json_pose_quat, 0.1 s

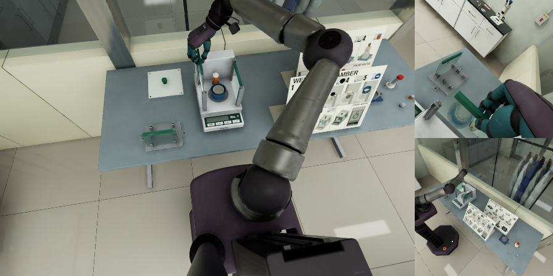R 596 79 298, -2 2 -100, -19 98 2, 4, tips 14 38 125, 21 57 126, 4 55 125, -13 52 122, -27 52 110. Base. Camera 4 144 846, 42 -7 -91, -16 -99 0
{"arm": {"position": [0.596, 0.079, 0.298], "rotation": [0.007, 0.098, -0.995, -0.009], "gripper": 0.004, "thumb": [0.014, 0.038, 0.125], "index": [0.021, 0.057, 0.126], "middle": [0.004, 0.055, 0.125], "ring": [-0.013, 0.052, 0.122], "little": [-0.027, 0.052, 0.110]}, "base": [0.000, 0.000, 0.000]}

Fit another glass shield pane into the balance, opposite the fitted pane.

{"arm": {"position": [0.598, 0.079, 0.266], "rotation": [0.013, 0.098, -0.995, -0.008], "gripper": 0.000, "thumb": [0.013, 0.059, 0.116], "index": [0.020, 0.044, 0.121], "middle": [0.004, 0.052, 0.124], "ring": [-0.011, 0.048, 0.120]}}
